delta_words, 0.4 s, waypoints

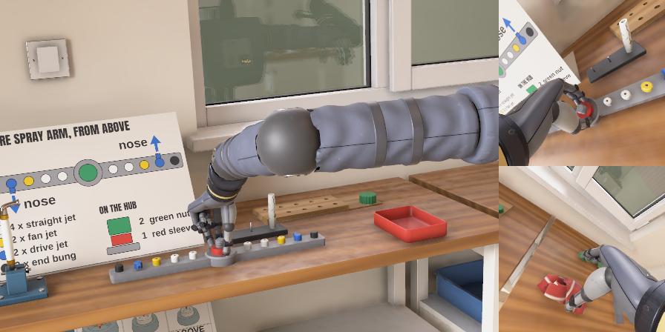R 660 263 1505, 0 100 0, -18 0 98, 96, tips 15 -12 123, 21 106 124, 4 106 125, -13 107 122, -28 104 102. L -84 480 1292, 0 100 0, 47 0 -88, 31, tips 15 -23 124, 24 -68 126, 6 -69 125, -10 -43 56, -22 -42 50. Base. Camera 1314, -1 24 97, 100 6 0

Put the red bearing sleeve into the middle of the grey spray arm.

L right 0 tipaway 0 open 4t500503500i500498500m500498500r500500500l501500500 B500500500
